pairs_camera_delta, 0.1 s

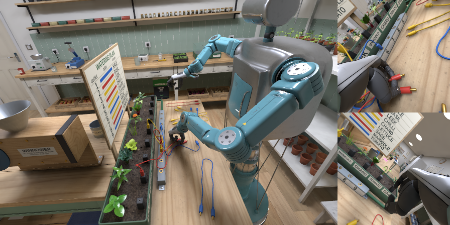R 29 -166 1140, -30 81 51, -95 -23 -19, 12, tips 17 28 106, 18 66 108, 6 44 74. L 53 174 931, 19 85 50, 84 13 -53, 0, tips 17 -35 105, 19 -57 108, 6 -44 67. Base. Camera 652, -7 -84 -54

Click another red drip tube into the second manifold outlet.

R: grip=+1 thumb thumb_x=+0 thumb_y=-1 thumb_z=+1 index index_x=+0 index_y=+0 index_z=+0 middle middle_x=+0 middle_y=+0 middle_z=+0 | L: position x=-1 y=-11 z=-7 rotation rx=+0.0 ry=-0.1 rz=+1.1 thumb thumb_x=+5 thumb_y=-23 thumb_z=-15 index index_x=+5 index_y=+22 index_z=-17 middle middle_x=+0 middle_y=+0 middle_z=-3 | base forward=+0 left=+0 turn_left=+0.0
